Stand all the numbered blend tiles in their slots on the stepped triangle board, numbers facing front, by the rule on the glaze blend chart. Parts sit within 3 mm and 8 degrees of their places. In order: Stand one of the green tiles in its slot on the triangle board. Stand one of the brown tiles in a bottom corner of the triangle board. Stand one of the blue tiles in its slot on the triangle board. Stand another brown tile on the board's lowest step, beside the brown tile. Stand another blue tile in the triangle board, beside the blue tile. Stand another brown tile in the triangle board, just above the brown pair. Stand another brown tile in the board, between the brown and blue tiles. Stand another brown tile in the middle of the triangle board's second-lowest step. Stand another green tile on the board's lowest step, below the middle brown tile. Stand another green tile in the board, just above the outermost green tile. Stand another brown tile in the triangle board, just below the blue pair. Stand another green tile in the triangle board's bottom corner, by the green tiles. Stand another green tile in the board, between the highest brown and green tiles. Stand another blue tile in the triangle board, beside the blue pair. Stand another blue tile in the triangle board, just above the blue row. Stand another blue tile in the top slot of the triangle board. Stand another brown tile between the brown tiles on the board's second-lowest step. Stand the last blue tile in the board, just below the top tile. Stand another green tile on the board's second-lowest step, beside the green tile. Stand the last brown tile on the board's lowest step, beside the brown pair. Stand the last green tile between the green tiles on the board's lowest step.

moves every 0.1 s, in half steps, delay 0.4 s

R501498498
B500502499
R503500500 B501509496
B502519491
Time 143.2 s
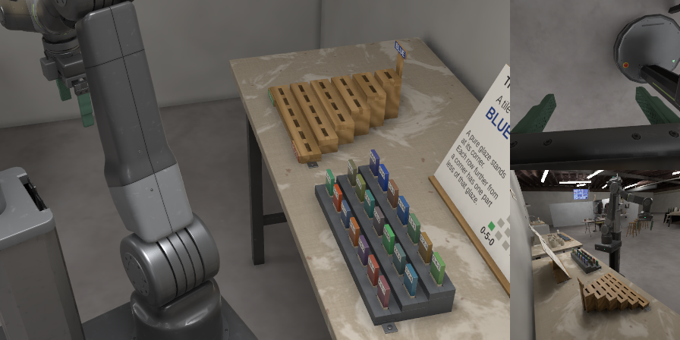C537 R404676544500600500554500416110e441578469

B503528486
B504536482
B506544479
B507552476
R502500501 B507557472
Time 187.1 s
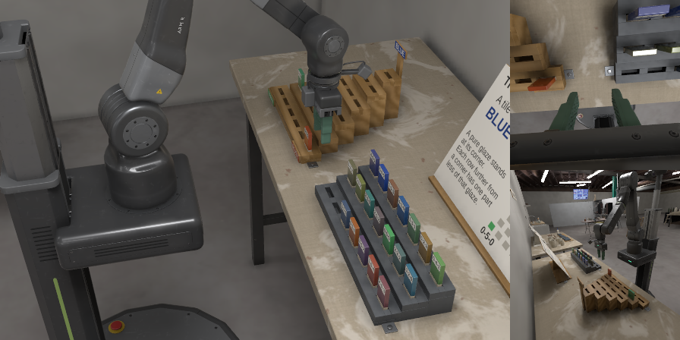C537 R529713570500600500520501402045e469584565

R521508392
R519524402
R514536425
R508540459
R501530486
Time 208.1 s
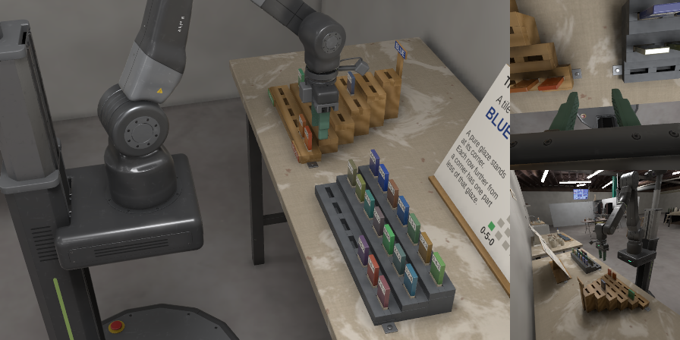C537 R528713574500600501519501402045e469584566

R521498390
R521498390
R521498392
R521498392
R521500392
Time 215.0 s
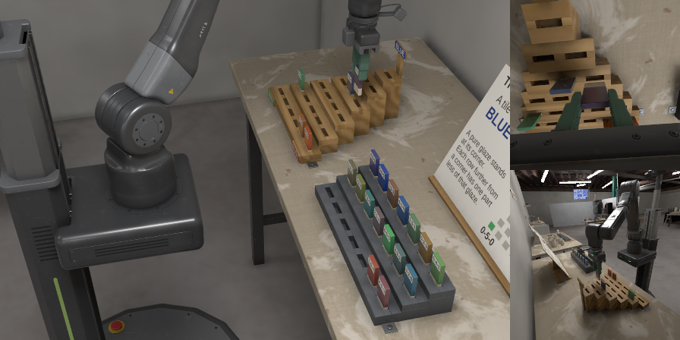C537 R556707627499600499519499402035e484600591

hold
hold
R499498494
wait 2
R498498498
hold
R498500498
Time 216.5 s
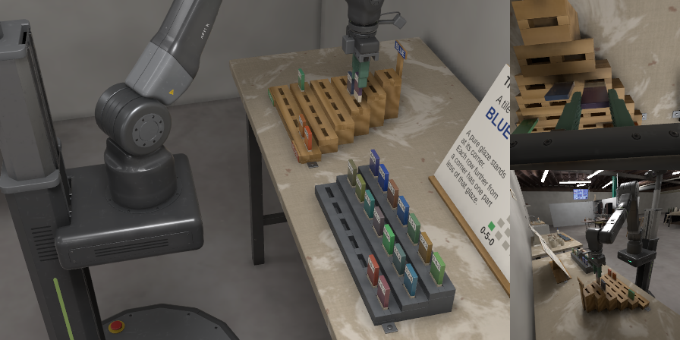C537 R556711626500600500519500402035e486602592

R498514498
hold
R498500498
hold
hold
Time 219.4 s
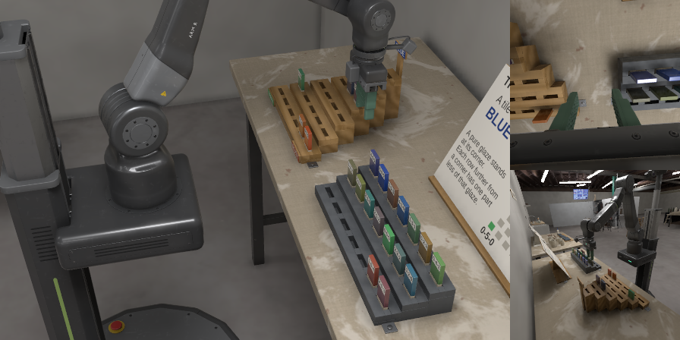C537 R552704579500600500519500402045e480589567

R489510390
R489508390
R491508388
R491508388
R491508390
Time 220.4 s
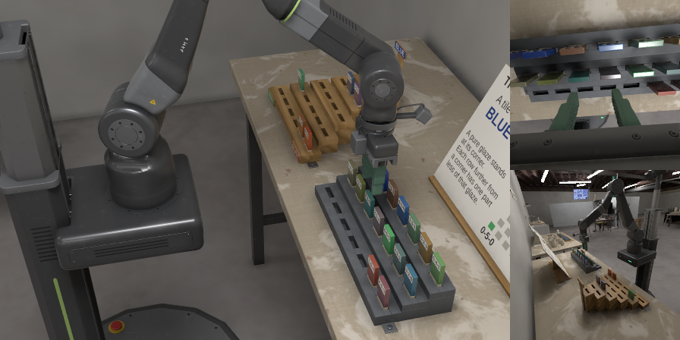C537 R548709522500600501519500402045e483589542

R493540431
R495542462
R496530487
R498514500
hold
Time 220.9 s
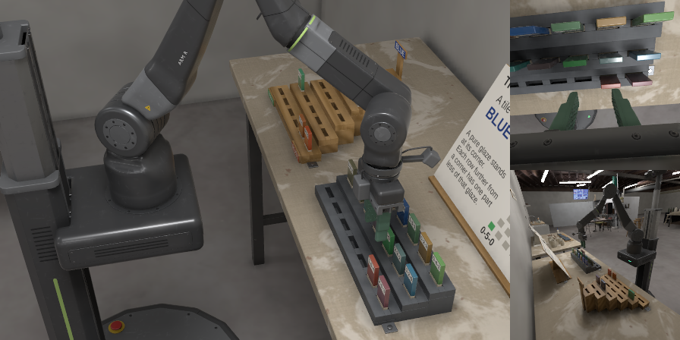C537 R546714490500600501519500402045e488593527

hold
hold
hold
hold
R497498506
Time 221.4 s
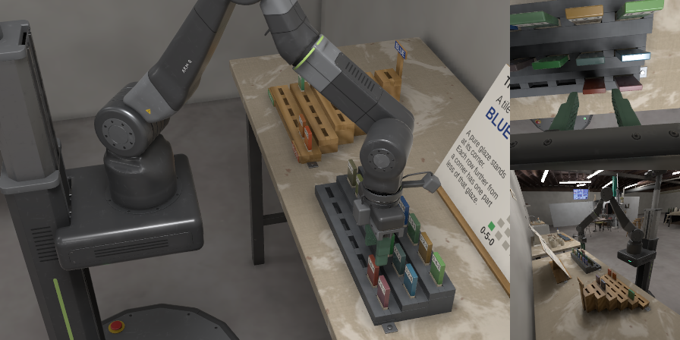C537 R546721485500600500519500402045e492597523

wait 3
R498510502
R496522501
R498534502
R498538502
R498532502
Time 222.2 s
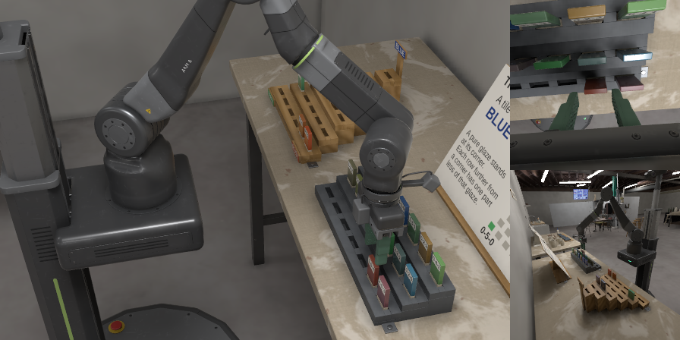C537 R546721486500600500519500402045e491597524

R498522502
R498510502
hold
hold
R498498502500500500460
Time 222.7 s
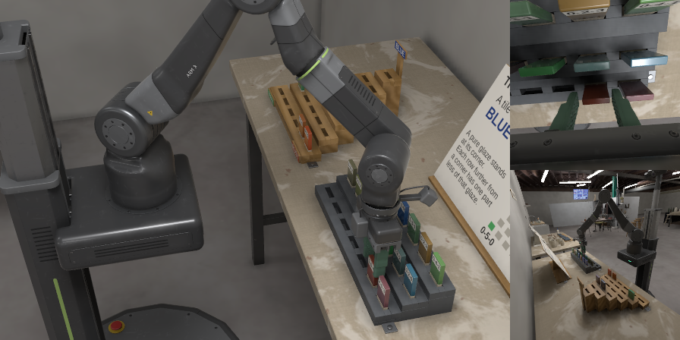C537 R546729486500600500519500402045e496601522

R498498502500500500460
R498498502500500500460
hold
R498498502500500500461
hold
R498490502
R498474502
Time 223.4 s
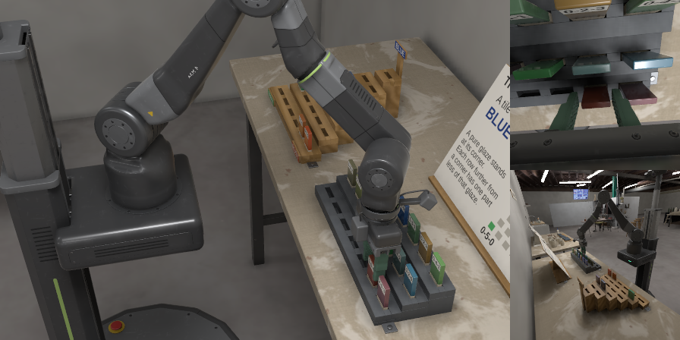C537 R545731486500600500519500402039e497602522

R497448504
R496424509
R496414530
R493422560
R490442586
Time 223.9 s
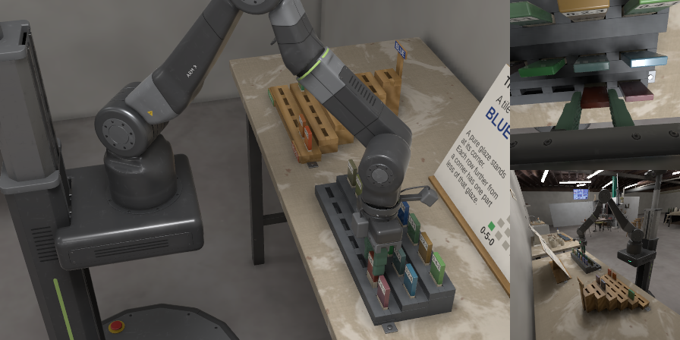C537 R545727486500600500519500402035e496601522

R488466602
R489482608
R489488610
R487490611
R487492611
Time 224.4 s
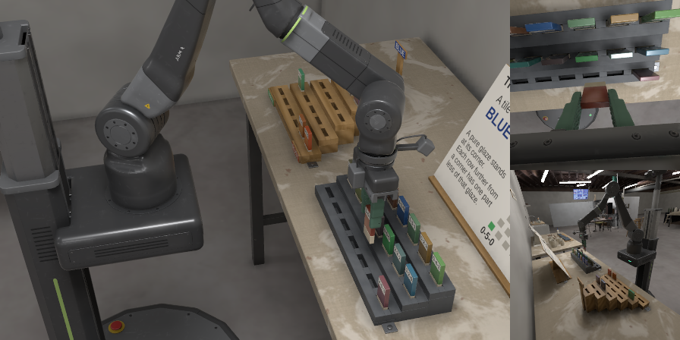C537 R544709500500600500519500402035e484590532

R487494610
R489494610
R489494610
R487492610
R487492610
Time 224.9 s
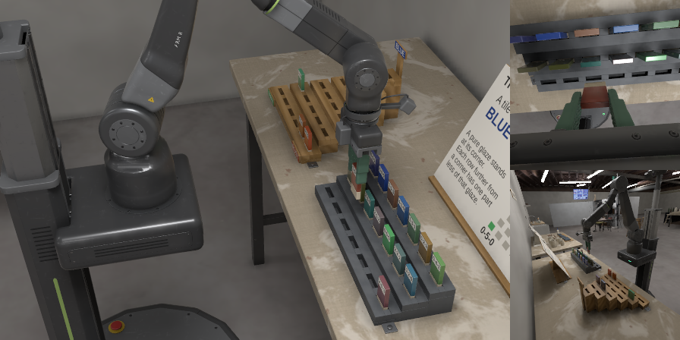C537 R541707529500600499519499402035e476585545

R487492610
R489494610
R489492610
R489494610
R489494610
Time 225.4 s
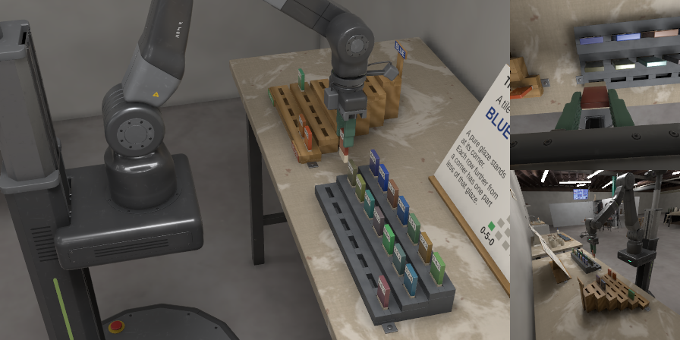C537 R538705559500600499519499402035e471583557

R489500610
R489508608
R492526596
R494552574
R495560546
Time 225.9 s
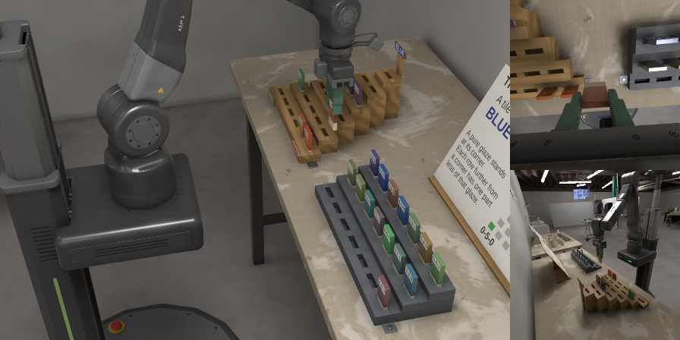C537 R535704588500600499519499402035e468584568

R498552520
R497532504
R498512498
hold
hold
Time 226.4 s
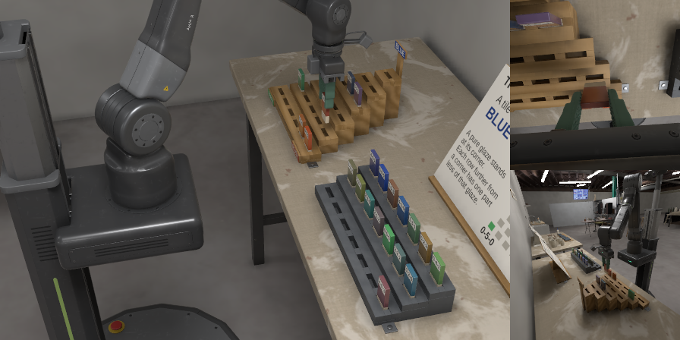C537 R534714608500600500519500402035e473590581

hold
hold
R499500496
hold
R499498496
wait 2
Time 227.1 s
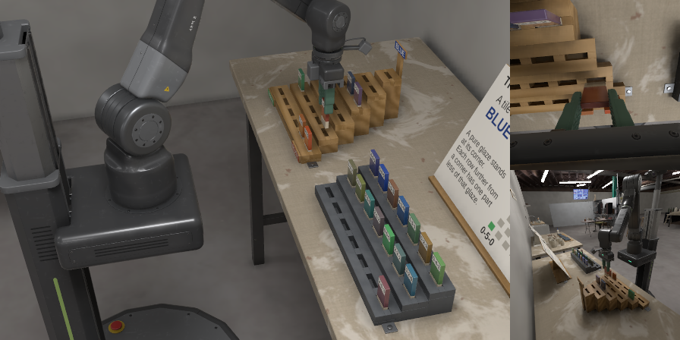C537 R534717608500600500519500402035e475591583

R498508498
R498518498
R498522498
R500520500
R498522498
R498522498
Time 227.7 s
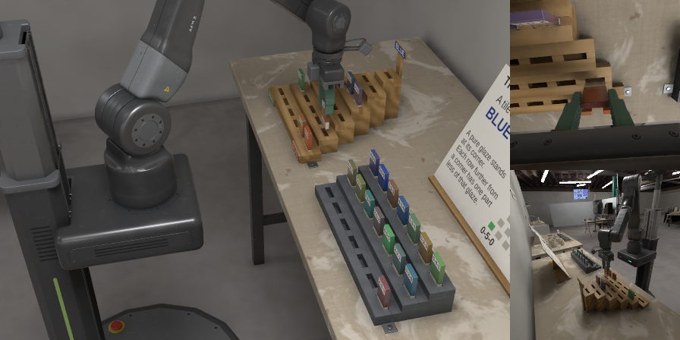C537 R534718608500600500519500402035e476592583

R498518498
R498512498
R498506498
hold
hold
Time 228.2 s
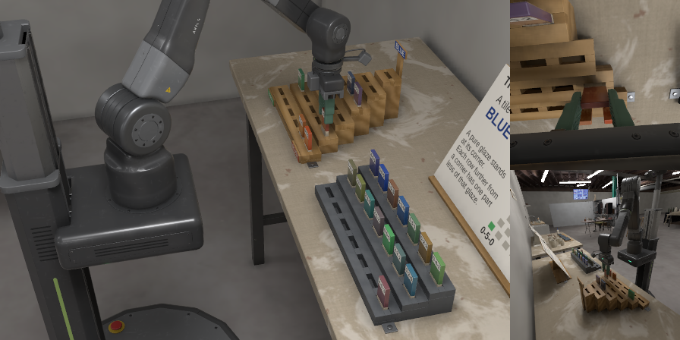C537 R534724608500600500519500402035e479594586

R498498498500500500510
hold
hold
hold
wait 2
R498496500
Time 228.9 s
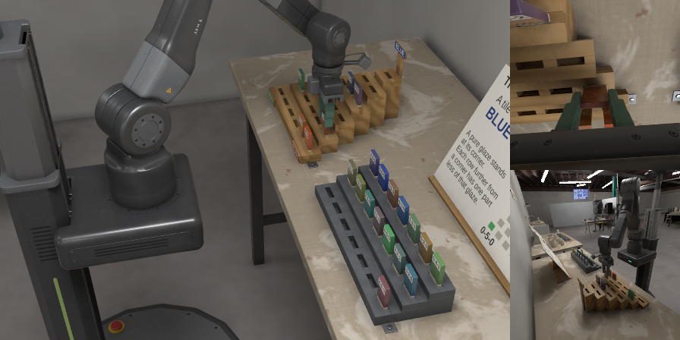C537 R534726608500600500519500402035e480595586

R498484500
R498466498
R497442493
R499426484
R503436454
R507456422
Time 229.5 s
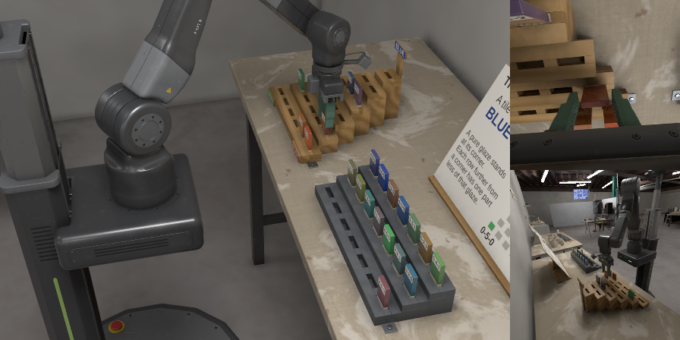C537 R534725608500600500519500402045e480595586

R509478402
R510492394
R511500392
R509502390
R509502390
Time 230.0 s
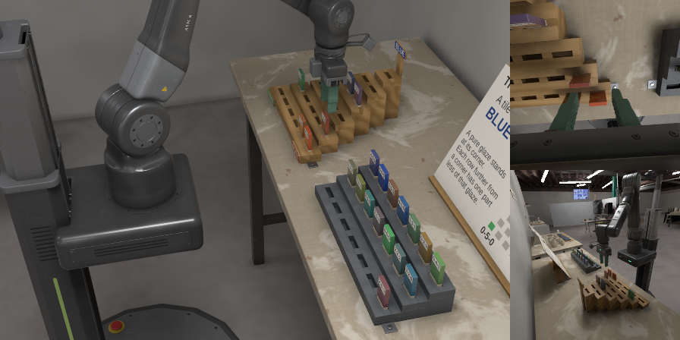C537 R535710599500600500519500402045e472587576

R509502390
R511500392
R511500392
R511502392
R511502392
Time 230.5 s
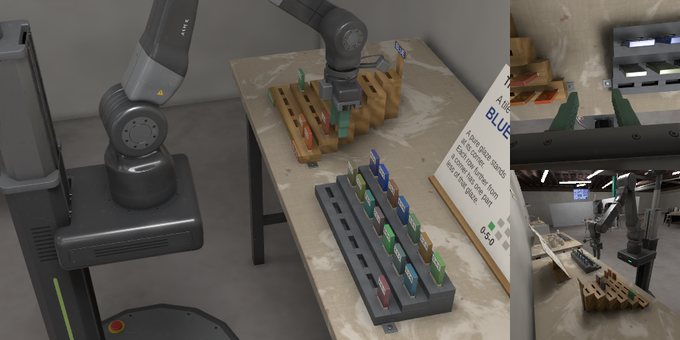C537 R538710570500600501519501402045e474585563

R511500392
R509500392
R509502392
R511502392
R511502392
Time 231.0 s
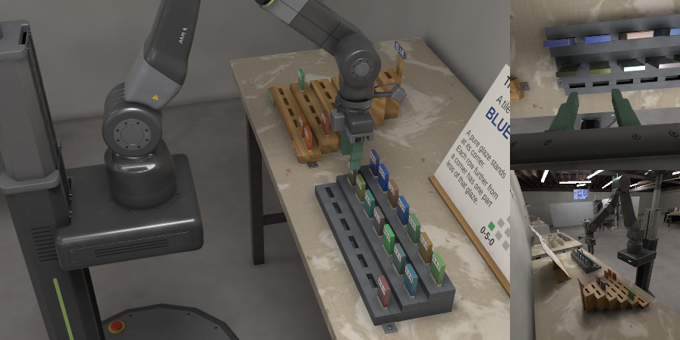C537 R541711541500600501519501402045e477586551

R508502394
R508500394
R510500394
R510502394
R510506396
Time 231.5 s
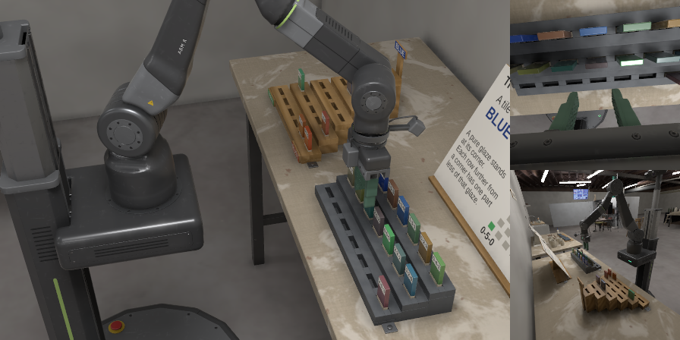C537 R544711512500600501519501402045e483589538

R508520406
R507534422
R503538454
R499534482
R498518498
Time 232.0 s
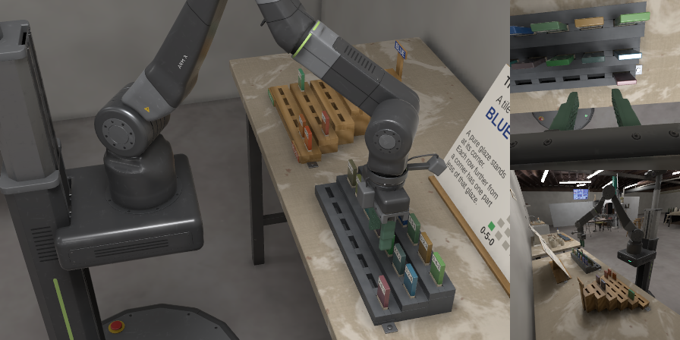C537 R547712483500600501520501402045e488595524

hold
hold
R498498502
hold
R497498504
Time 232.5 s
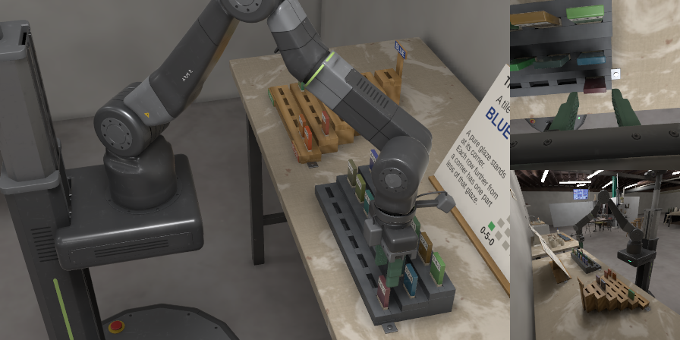C537 R548721472500600500519501402045e494601516

hold
R497498504
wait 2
R498510502
R498524502
R498536502
R498538502
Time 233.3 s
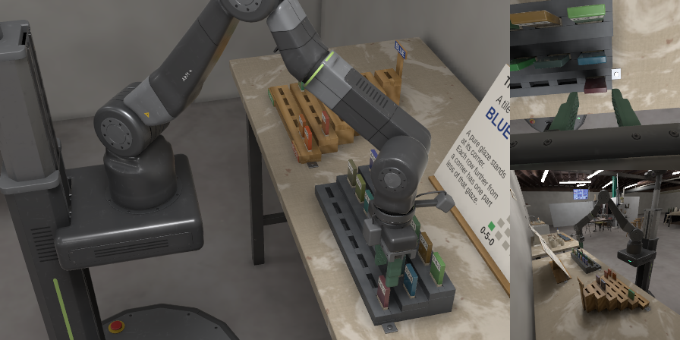C537 R548721472500600500519500402045e494601516

R498534502
R498522502
R498510502
hold
hold
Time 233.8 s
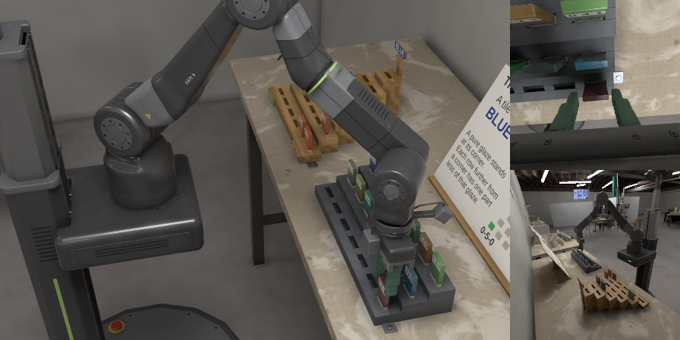C537 R548727472500600500519500402045e497605515

R498498502498500498460
R500498502498500500460
R500498502500500500460
hold
R498498500500500500461
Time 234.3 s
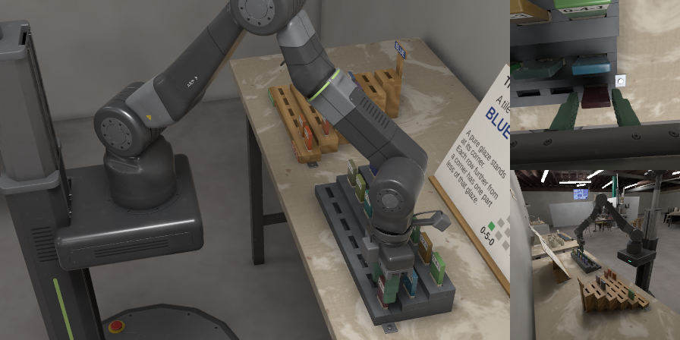C537 R548731472500600500519500402045e499606514

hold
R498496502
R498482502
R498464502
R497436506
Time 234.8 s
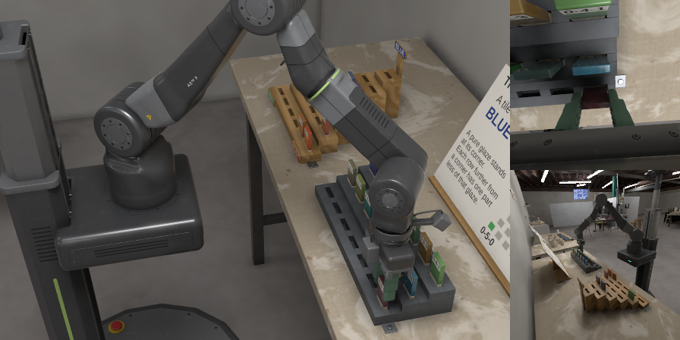C537 R548731472500600500519500402035e499606514

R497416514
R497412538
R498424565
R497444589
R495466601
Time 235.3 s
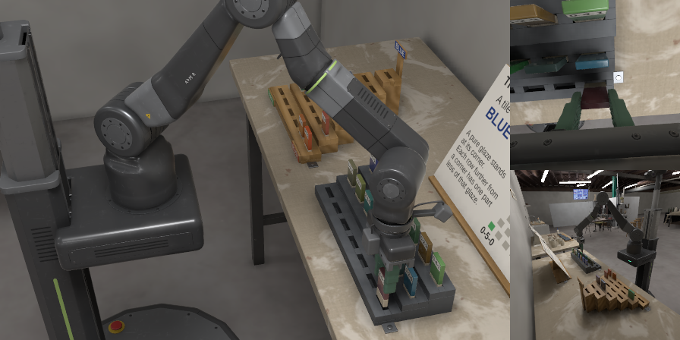C537 R548724472500600500519500402035e495602516

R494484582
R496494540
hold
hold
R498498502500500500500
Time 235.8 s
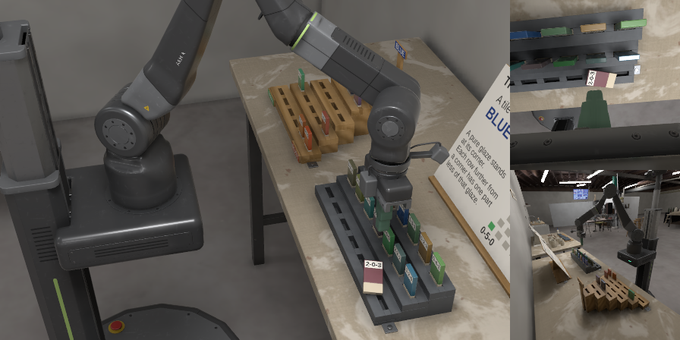C537 R548707490500600499519499402000e485592529

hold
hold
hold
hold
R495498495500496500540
